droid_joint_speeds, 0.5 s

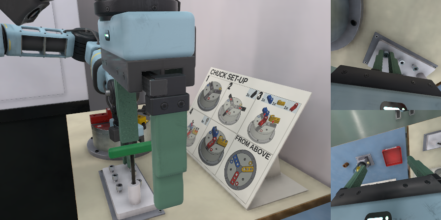R joints 4 113 16 125 -66 85 -142, 312 -388 300, 0 0 -100, 0 100 0, 110. L joints 94 22 -109 104 -100 71 100, 389 67 42, 0 0 -100, 27 -96 0, 16. Torso joints 510. Base. Camera 255 -598 413, 34 89 -31, 93 -36 -2

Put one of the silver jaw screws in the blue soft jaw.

[0.00, 0.00, 0.00, 0.00, 0.00, 0.00, 0.00, 0.00, 0.08, 0.03, 0.06, 0.07, 0.08, 0.07, 0.01, 1.00, 0.000, 0.000, 0.000, 0.000]
